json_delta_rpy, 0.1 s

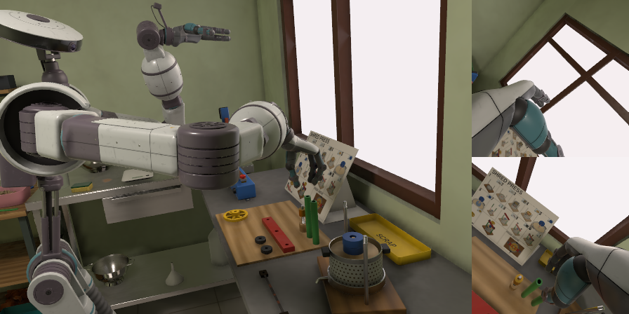R 722 -246 221, 0 0 -100, 100 -4 0, 36, tips 21 30 153, 33 86 155, 9 87 154. L 610 95 721, 71 -68 -17, -69 -72 3, 119, tips 21 14 152, 30 -130 154, 6 -130 154. Base. Camera 109 -1245 631, 35 90 -26, 92 -38 -11

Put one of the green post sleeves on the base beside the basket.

{"right": {"position": {"x": 0.2, "y": 0.2, "z": -4.3}}}
